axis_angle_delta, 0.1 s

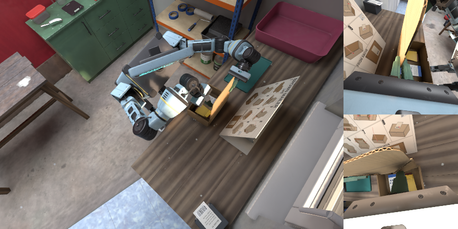R 566 -48 1020, 51 19 -84, -1 -97 -22, 0. L 602 109 993, -6 -85 -53, -100 9 -2, 6. Base. Camera 722 -455 1841, -33 27 -91, 80 58 -12

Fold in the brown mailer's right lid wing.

right position: -2.2 0.3 4.3; rotation: 0.98 0.20 0.00 1.1; gripper: 0.0
left position: -0.1 0.0 0.0; rotation: 0.18 -0.27 -0.95 0.3; gripper: 0.0
base: 0.0 0.0 0.0
